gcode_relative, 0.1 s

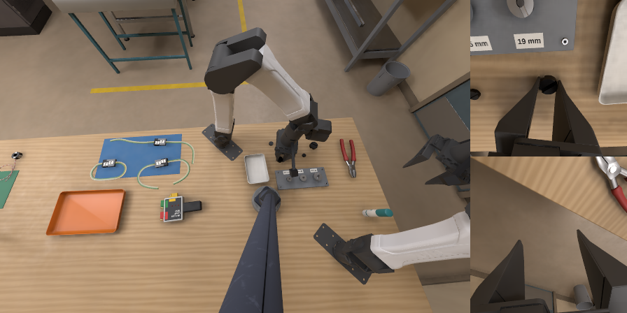R 398 -295 118, -3 3 -100, 3 100 3, 75. L 169 63 13, -1 1 -100, -57 82 1, 24. Camera -120 39 619, 26 25 -93, 70 -71 0

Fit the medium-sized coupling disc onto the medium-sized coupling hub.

T2 G91 G1 X-0.9 Y1.3 Z0.5 A0.2 B0.2 C-0.6 S14.0
